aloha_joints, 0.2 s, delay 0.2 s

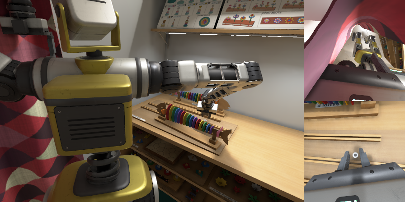R joints 55 94 -91 96 -133 32 70, 376 -604 51, 46 -34 -82, -59 -81 0, 30. L joints 17 133 37 130 157 -95 52, 186 212 433, 0 0 -100, 0 -100 0, 110. Torso joints 439. Base. Camera -441 -54 520, 90 -21 -38, -21 -98 3
[0.294, 2.316, 0.648, 2.270, 2.742, -1.654, 0.911, 1.00, 0.960, 1.644, -1.595, 1.668, -2.319, 0.557, 1.215, 0.27, 0.439, 0.000, 0.000, 0.000]

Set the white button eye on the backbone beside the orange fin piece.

[0.293, 2.316, 0.648, 2.270, 2.742, -1.654, 0.911, 1.00, 0.956, 1.640, -1.601, 1.664, -2.338, 0.544, 1.237, 0.27, 0.439, 0.000, 0.000, 0.000]
